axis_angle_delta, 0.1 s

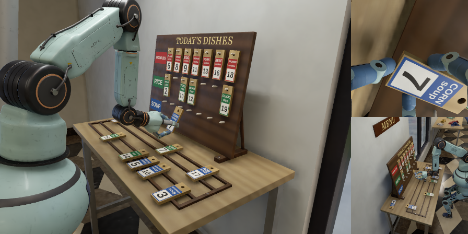R 492 203 837, 91 10 -40, 41 -10 90, 46, tips 0 -26 145, 29 15 146, -29 16 146. Base. Camera -85 -668 1201, 54 79 -29, 82 -57 1

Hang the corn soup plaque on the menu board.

position: 2.9 -1.7 -0.4; rotation: -0.48 -0.84 -0.25 12.0; gripper: 3.0; thumb: 0.0 0.2 -0.1; index: -2.1 -0.3 -0.7; middle: 2.1 -0.4 -0.7
